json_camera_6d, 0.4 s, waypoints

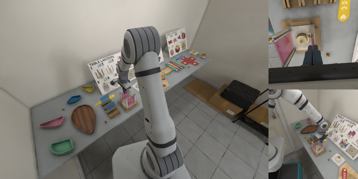R -77 20 838, 0 68 73, -61 -58 54, 2. Base. Head -14 47. Camera 736, 0 -68 -73
{"arm": {"position": [-0.077, 0.020, 0.838], "rotation": [-0.789, 0.449, -0.420, -0.615, -0.578, 0.537], "gripper": 0.002}, "base": [0.000, 0.000, 0.000], "head": [-0.245, 0.820]}

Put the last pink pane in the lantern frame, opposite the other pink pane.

{"arm": {"position": [-0.077, 0.020, 0.838], "rotation": [-0.788, 0.449, -0.422, -0.616, -0.575, 0.538], "gripper": 0.018}, "base": [0.000, 0.000, 0.000], "head": [-0.244, 0.820]}
